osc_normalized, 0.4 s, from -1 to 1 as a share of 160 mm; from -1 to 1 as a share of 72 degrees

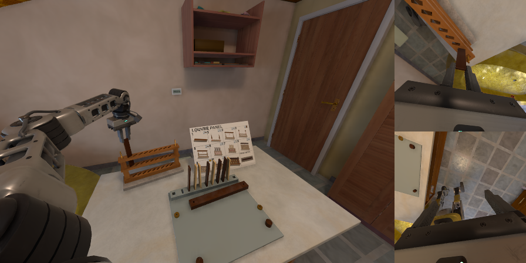R 320 -220 411, 0 0 -100, 0 -100 0, 110. L 333 697 278, -3 17 -99, -98 -18 0, 24. Base. Head 39 25. Camera 112 58 584, 70 57 -42, 63 -78 0

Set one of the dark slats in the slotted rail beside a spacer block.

[0.000, 0.000, 0.000, 0.000, 0.000, 0.000, -1.00, 0.000, 0.002, -0.250, 0.000, 0.000, 0.000, 0.70, 0.000, 0.000, 0.000, 0.000, 0.000]
